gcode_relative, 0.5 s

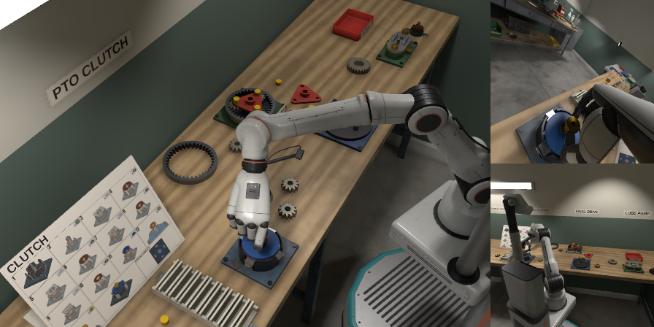R 314 602 90, -3 1 -100, -71 71 3, 17, tips 24 39 154, 25 91 156, 9 64 89, -15 60 80, -31 59 73. Base. Camera -320 1146 1275, 54 -42 -73, -62 -79 0

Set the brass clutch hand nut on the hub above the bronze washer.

G91 G1 X0.0 Y-0.1 Z-6.6 A0.0 B0.0 C0.0 S1.1
M100 (little) -0.8 0.5 -1.5
